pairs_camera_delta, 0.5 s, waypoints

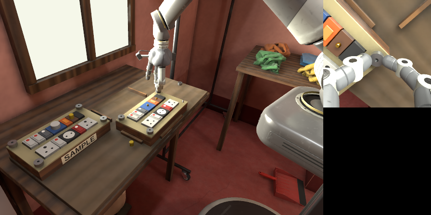R -16 -94 970, -8 88 48, -20 -48 85, 15, tips 0 -20 175, 30 108 169, 0 18 177, -30 108 169. Camera 566, 7 -82 -57

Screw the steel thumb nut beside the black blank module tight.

position x=+1 y=+2 z=+0 rotation rx=-5.0 ry=+58.5 rz=+31.5 grip=-15 thumb thumb_x=+0 thumb_y=+2 thumb_z=-1 index index_x=+0 index_y=+1 index_z=-1 middle middle_x=+0 middle_y=-5 middle_z=-1 ring ring_x=+0 ring_y=+1 ring_z=-1
